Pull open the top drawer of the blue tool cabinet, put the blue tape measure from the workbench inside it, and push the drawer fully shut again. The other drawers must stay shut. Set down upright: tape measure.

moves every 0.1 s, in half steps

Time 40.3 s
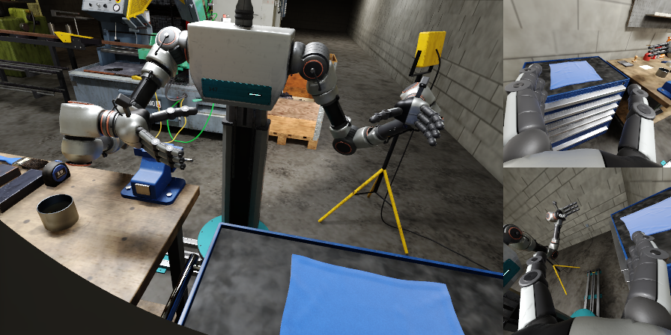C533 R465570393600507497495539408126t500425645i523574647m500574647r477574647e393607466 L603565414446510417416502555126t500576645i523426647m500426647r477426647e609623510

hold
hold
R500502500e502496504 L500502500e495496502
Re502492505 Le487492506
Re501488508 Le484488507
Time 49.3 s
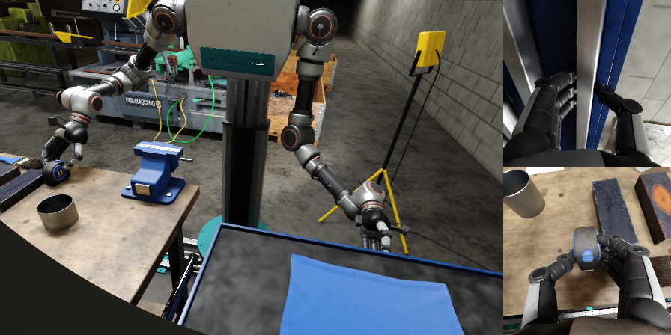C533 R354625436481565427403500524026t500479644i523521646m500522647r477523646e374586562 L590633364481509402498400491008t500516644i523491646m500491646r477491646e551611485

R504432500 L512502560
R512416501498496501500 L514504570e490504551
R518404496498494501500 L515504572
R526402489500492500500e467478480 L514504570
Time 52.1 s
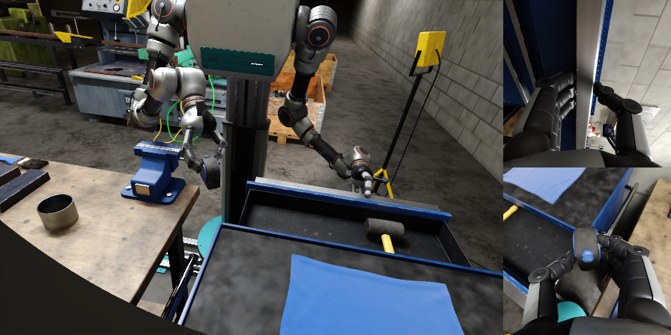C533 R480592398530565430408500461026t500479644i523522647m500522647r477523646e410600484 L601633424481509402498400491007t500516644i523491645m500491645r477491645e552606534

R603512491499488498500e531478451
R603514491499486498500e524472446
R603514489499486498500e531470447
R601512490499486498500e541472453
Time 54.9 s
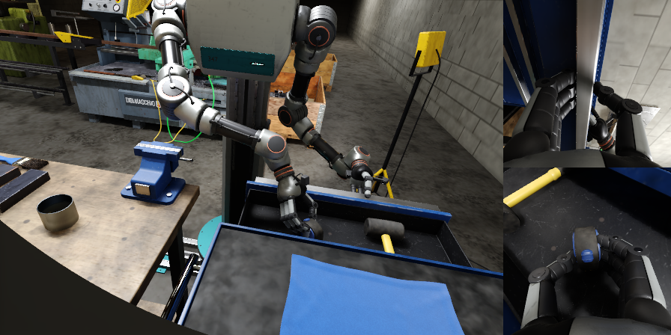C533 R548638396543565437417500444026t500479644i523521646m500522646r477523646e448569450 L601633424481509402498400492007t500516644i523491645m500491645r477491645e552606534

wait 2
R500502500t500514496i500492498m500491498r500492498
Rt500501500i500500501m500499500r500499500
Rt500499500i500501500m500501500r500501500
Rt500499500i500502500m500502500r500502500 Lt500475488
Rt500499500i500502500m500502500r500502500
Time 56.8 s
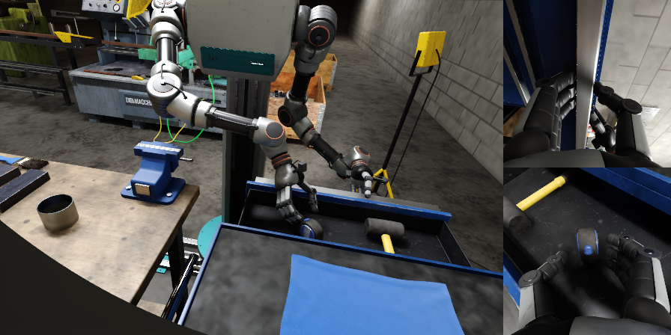C533 R545629401543565437417500444057t500462645i523537647m500537647r477537647e442567448 L601633424482509402498400491007t500516644i523491645m500491645r477491645e552606534

R480426529
R479418531
R475416533
R464418527
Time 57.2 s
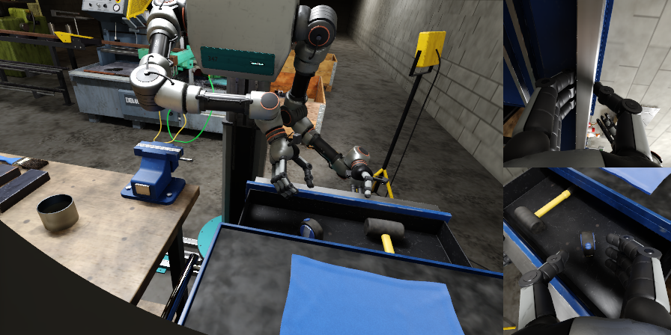C533 R540611408543565437417500444057t500462645i523537647m500537647r477537647e433560444 L601633424482509402498400492007t500516644i523491645m500491645r477491645e551606534

R450424520
R441436511
R438454504
R446468498
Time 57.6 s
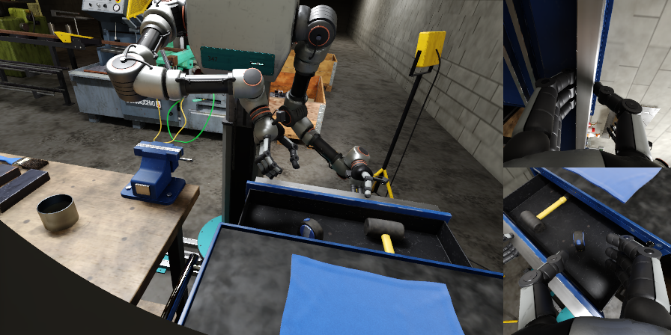C533 R527598410543565437417500444057t500462645i523537647m500537647r477537647e420553441 L601633424482509402498400492007t500516644i523491645m500491645r477491645e551606534

R459478496
R475488498
R490496498
hold
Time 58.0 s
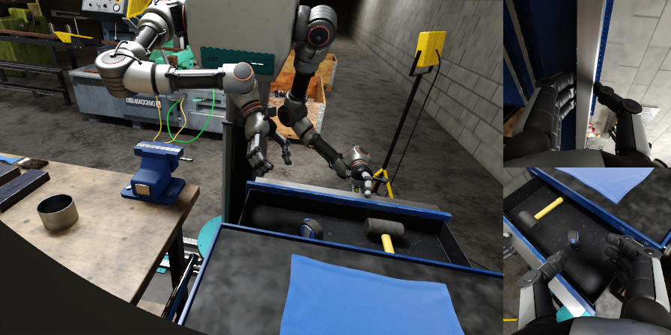C533 R522596409543565437417500444057t500462645i523537647m500537647r477537647e414551441 L601633424482509402498400492007t500516644i523491645m500491645r477491645e551606534

R500500500
hold
L499504492
L496504471
L491504445
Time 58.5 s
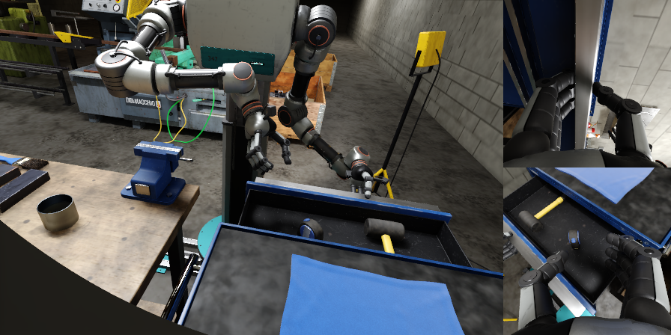C533 R522596410543565437417500444057t500462645i523537647m500537647r477537647e414551441 L601633422482508402498400492003t500514643i523492645m500492645r477493645e552607533

L486508421t500479490
L483508409
L484508406
L484508411
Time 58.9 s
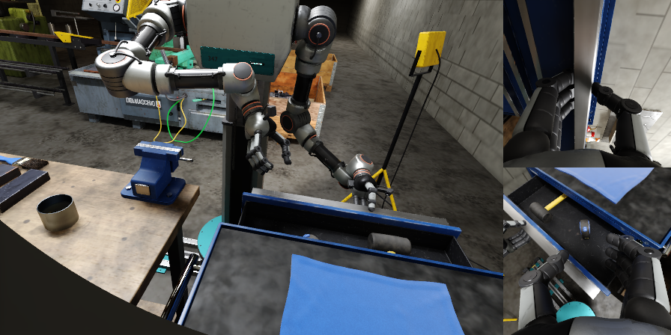C533 R522596410543565437417500444057t500462645i523537647m500537647r477537647e414551441 L597632405482508402498400492002t500513642i523493645m500493645r477493644e554610522

R502500499 L485508412
L485508412
L483508409e511510436
L483508409e509506432
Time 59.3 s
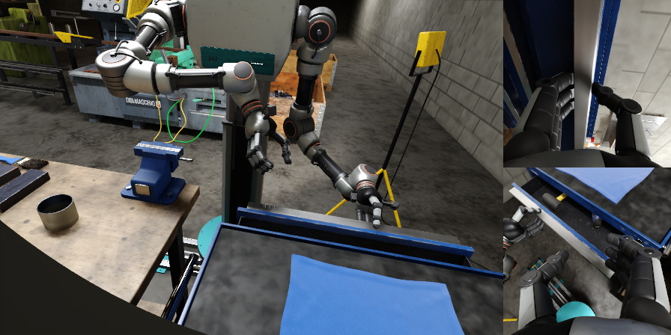C533 R522596410543565437417500444057t500462645i523537647m500537647r477537647e414551441 L594632387482508402498400492002t500513642i523493644m500493644r477493644e556612509

L483508409e512504433
L484508415e514500437
L487508422e511498440
L489508437
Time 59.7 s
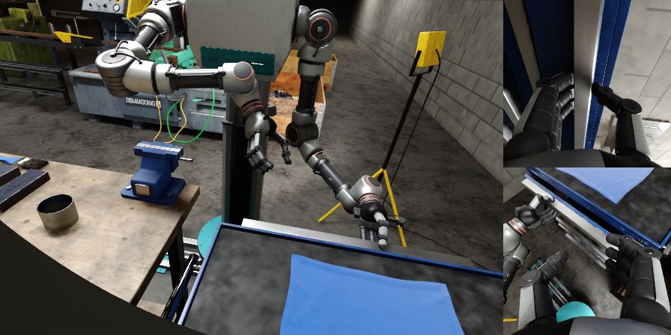C533 R522596410543565437417500444057t500462645i523537647m500537647r477537647e414551441 L591632370482508402499400492002t500513642i523493644m500493644r477493644e557612495

L491508451
L493508464
L496508471
L498508481
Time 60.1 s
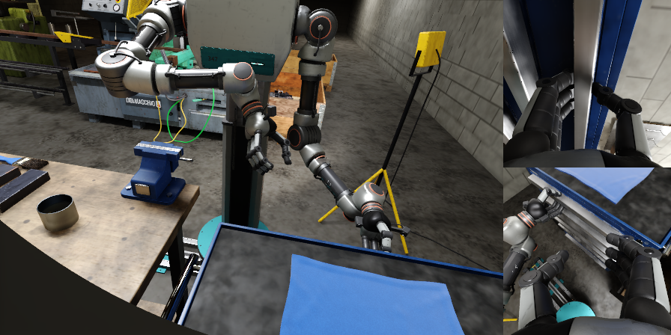C533 R522596410543565437417500444057t500462645i523537647m500537647r477537647e414551441 L589632361482508402498400492001t500513642i523494644m500494644r477494644e558612488

L498508490
hold
hold
hold
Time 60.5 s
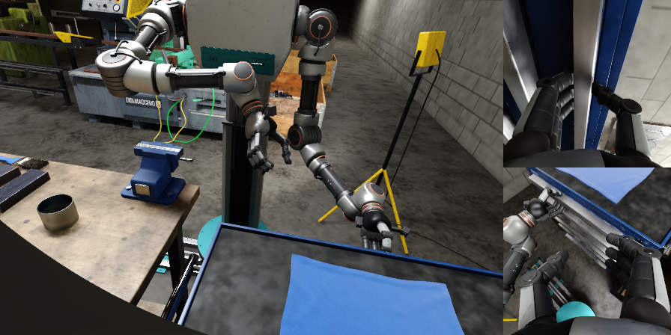C533 R522596410543565437417500444057t500462645i523537647m500537647r477537647e414551441 L589632361482508402498400492001t500513642i523494644m500494644r477494644e558612488

Lt500490496i500506498m500505498r500505498
Lt500499500i500501500m500501500r500501500
Lt500501500i500499500m500499500r500499500
Lt500501500i500498500m500498500r500498500
Lt500501500i500497500m500497500r500497500
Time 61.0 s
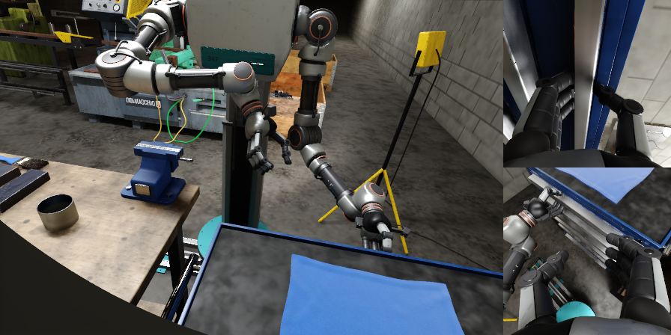C533 R522596410543565437417500444057t500462645i523537647m500537647r477537647e414551441 L589633361482509402498400491005t500516643i523493644m500493644r477493644e558612488

Lt500502500i500497500m500497500r500497500
Lt500510501i500487501m500487501r500487501
Lt500519502i500481502m500481502r500481502
Lt500522503
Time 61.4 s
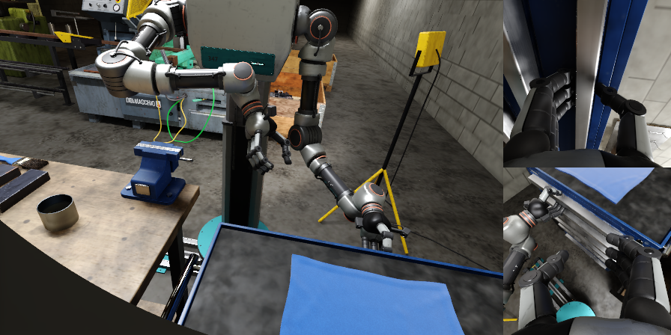C533 R522596410543565437417500444057t500462645i523537647m500537647r477537647e414551441 L589633361482510402498401490020t500520642i523483645m500483645r477483645e558612488

Lt500523503i500489501m500489501r500489501
Lt500522503
Lt500521502i500497500m500497500r500497500
L500496500t500519502
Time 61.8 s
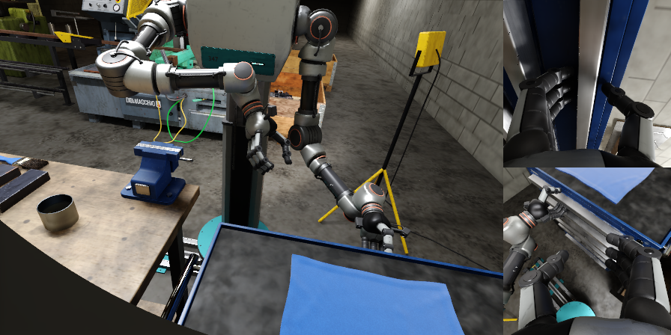C533 R522596410543565437417500444057t500462645i523537647m500537647r477537647e414551441 L589634361482510402498401490043t500533643i523472646m500472646r477472646e558612488

L503494521
L509494544504500498500t500510501
L513490569506500499500t500492500
L515486579510502498500t500485500e515502579
